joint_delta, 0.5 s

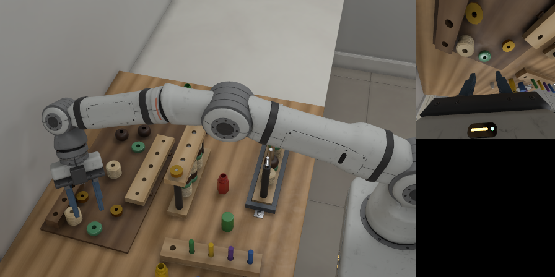R joints -5 70 38 25 89 55, 745 157 92, -29 40 -87, -81 -58 1, 45. Torso joints 509. Base. Camera 274 777 1082, 19 -66 -72, -96 -27 -1

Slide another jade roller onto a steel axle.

R499517498501484494500
